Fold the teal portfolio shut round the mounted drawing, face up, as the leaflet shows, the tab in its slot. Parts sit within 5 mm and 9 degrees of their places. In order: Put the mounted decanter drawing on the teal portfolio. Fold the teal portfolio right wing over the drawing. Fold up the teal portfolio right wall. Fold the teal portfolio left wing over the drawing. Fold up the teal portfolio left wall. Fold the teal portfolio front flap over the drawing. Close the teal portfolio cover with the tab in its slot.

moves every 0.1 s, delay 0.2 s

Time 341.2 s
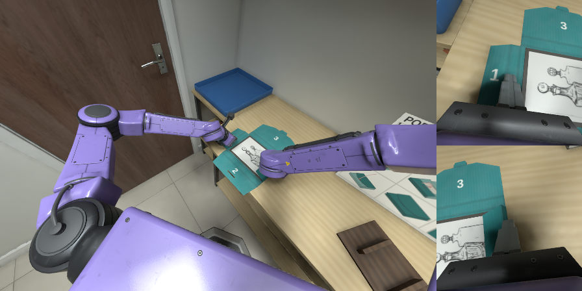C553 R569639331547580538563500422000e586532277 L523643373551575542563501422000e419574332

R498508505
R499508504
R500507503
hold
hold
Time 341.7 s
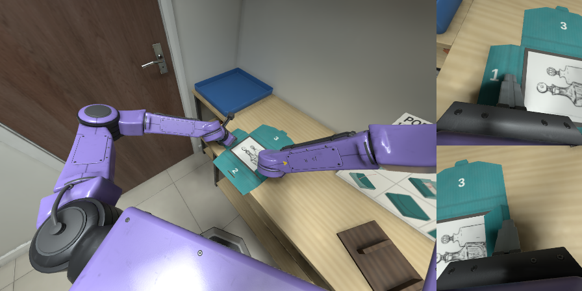C553 R568641333547579538563500422000e585533278 L524643373551575542563501422000e419574332

R501506501
hold
hold
hold
hold
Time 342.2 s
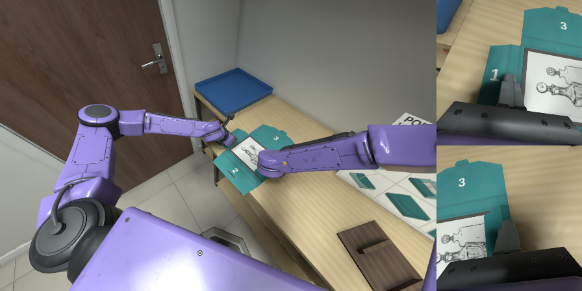C553 R568641333547579539563501422000e585533278 L524643373551575542563501422000e419574332

hold
hold
hold
hold
hold
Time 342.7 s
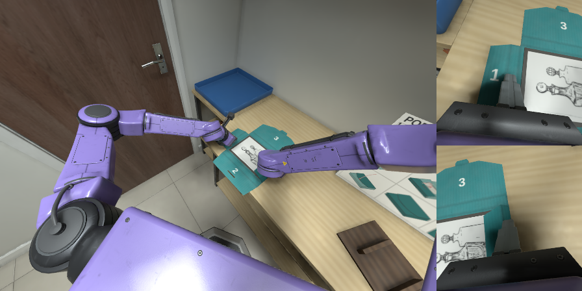C553 R568641333547579539563501422000e585533278 L524643373551575542563501422000e419574332

hold
hold
hold
hold
hold
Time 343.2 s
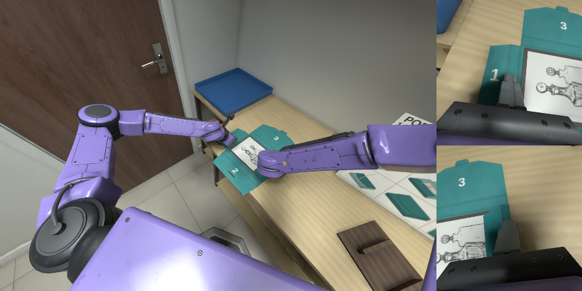C553 R568641333547579539563501422000e585534278 L524643373551575542563501422000e419574332

R501506501 L500508500
L499504501
R501506501 L495498506
L489493513
L479492526
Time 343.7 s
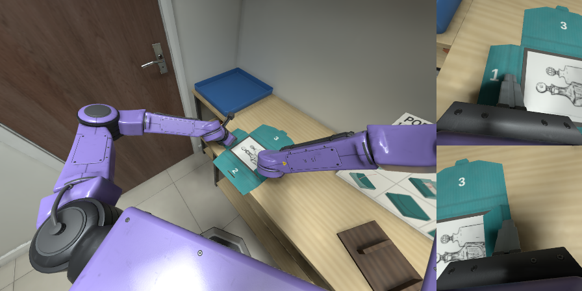C553 R568641333547579539563501422000e585534278 L523643372550576541563501422000e419574332

L473493535
L472498535
L477499529
L486501518
hold
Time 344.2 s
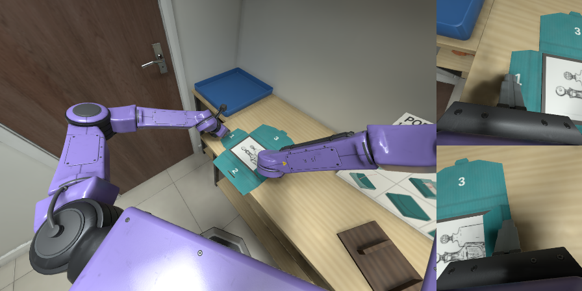C553 R568641333547579538563500422000e585534278 L514641384550576541563500422000e414572329

hold
hold
hold
hold
hold
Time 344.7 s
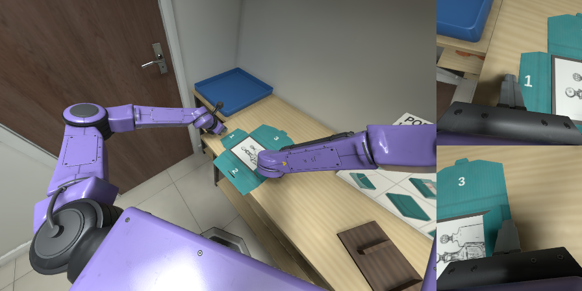C553 R568641333547579538563501422000e585534278 L512641386550576541563500422000e413572329

L501501501
hold
hold
L501501501
hold
hold
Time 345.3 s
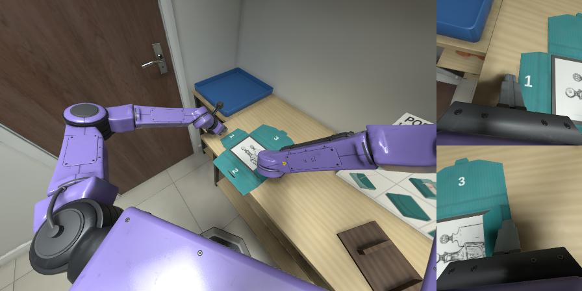C553 R568641333547579538563501422000e585534278 L512641386550576541563500422000e413572329

L503505498
L504509496
L504510496
L503508498
L503504498
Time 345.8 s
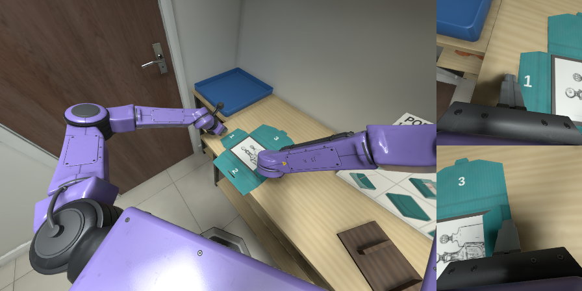C553 R568641333547579538563501422000e585534278 L513643385550577541563500422000e414572329

L503502498
L504502497
L505502496
hold
L504501497
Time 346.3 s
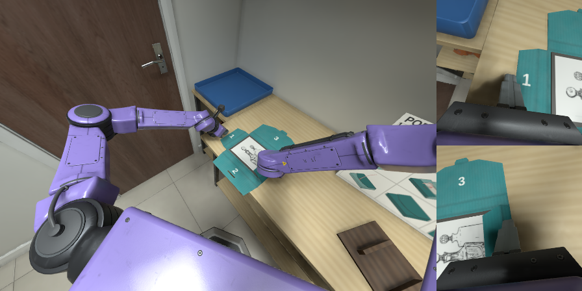C553 R568641333547579538563500422000e585534278 L514644385550576541563501422000e415573330

L503499498
L502497499
L502494499
L502492499
L501494501
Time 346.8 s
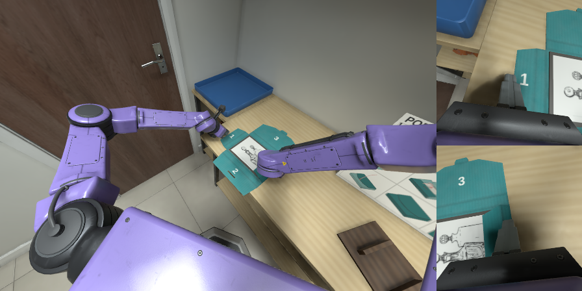C553 R568641333547579538563500422000e585534278 L514643384550577541563501422000e415572329

L499497503
L498503505
L498507504
L499509502
L501507500
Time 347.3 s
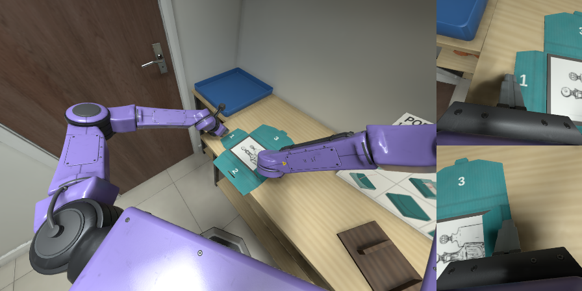C553 R568641333547579538563501422000e585534278 L514642384550577541563500422000e414572330

L502503498
L504501497
L505498496
L504495496
L504492497
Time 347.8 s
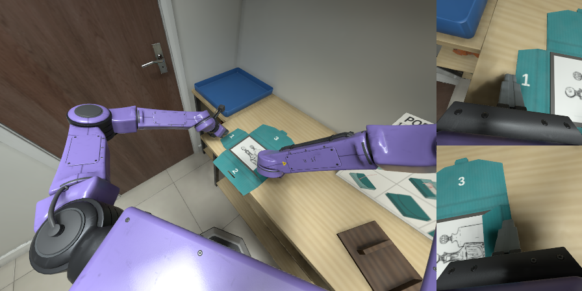C553 R568641333547579538563500422000e585534278 L514644384550576541563501422000e415573330

L504490497
L505489496
L505489496
L505490495
L506490494
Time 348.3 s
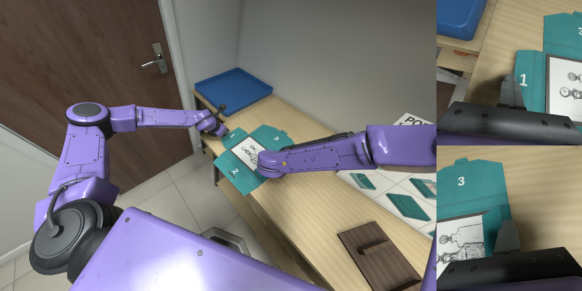C553 R568641333547579538563500422000e585534278 L515640383549577541563501422000e415571329

L507490493
L508491491
L510494489
L512496487
L513501486
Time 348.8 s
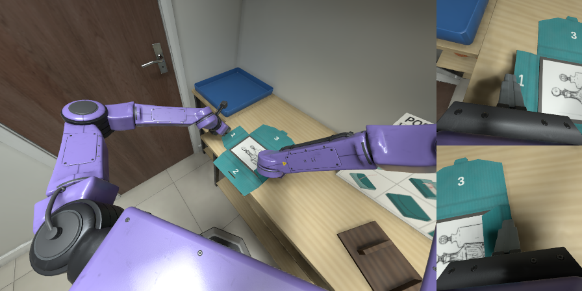C553 R568642332547579538563500422000e585534278 L516636381549576541563501423000e415569329

L514505485
L515508484
L515507483
L516507482e508508504
L516509481e509508504
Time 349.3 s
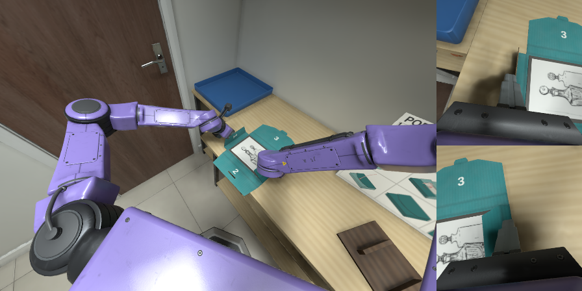C553 R568642333547579538563500422000e585534278 L521636375550576541563501422000e417569331

L512510485
L508509491
L504507495
L501503499
L495498507
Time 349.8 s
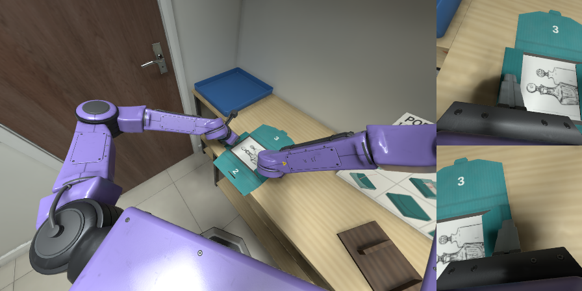C553 R568641333547579538563500422000e585534278 L526639369550576541563501422000e420572332

L489494514
L484497520
L483503522
L486510519
L489513514
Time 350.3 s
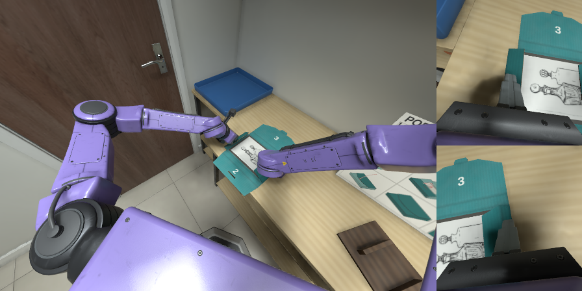C553 R568641333547579538563500422000e585534278 L523639373550576541563500422000e418571331

L494513507
L498512502
hold
hold
hold
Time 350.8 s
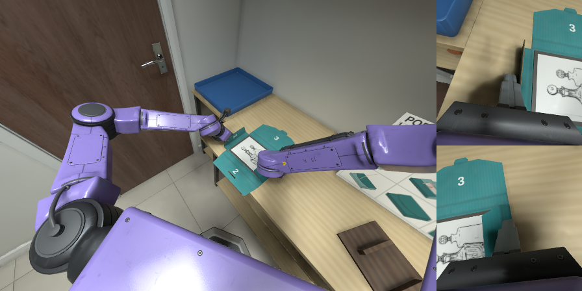C553 R568641333547579538563500422000e585534278 L519643377550576541563500422000e417573331

hold
L504500503
L508499507500499500500
L517498514
L523498519
L527499518
